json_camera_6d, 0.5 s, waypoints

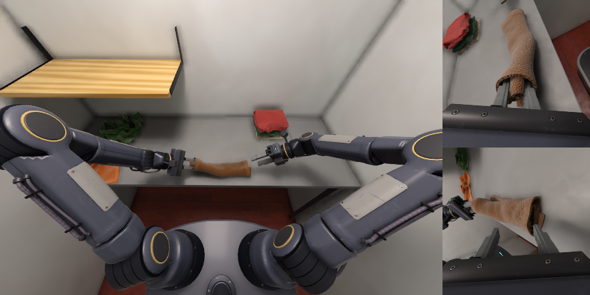R 165 61 678, -79 34 50, 61 38 70, 60. L -123 79 701, 76 15 63, -19 98 0, 22. Base. Head 0 52. Camera 1468, 0 -61 -79
{"right": {"position": [0.165, 0.061, 0.678], "rotation": [-0.047, -0.858, 0.511, 0.609, 0.381, 0.696], "gripper": 0.060}, "left": {"position": [-0.123, 0.079, 0.701], "rotation": [0.621, 0.118, -0.775, -0.192, 0.981, -0.005], "gripper": 0.022}, "base": [0.000, 0.000, 0.000], "head": [0.000, 0.908]}

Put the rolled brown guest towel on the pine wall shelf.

{"right": {"position": [0.131, 0.063, 0.679], "rotation": [-0.657, -0.745, -0.119, 0.433, -0.502, 0.749], "gripper": 0.081}, "left": {"position": [-0.123, 0.079, 0.701], "rotation": [0.621, 0.117, -0.775, -0.192, 0.981, -0.005], "gripper": 0.022}, "base": [0.000, 0.000, 0.000], "head": [0.002, 0.906]}
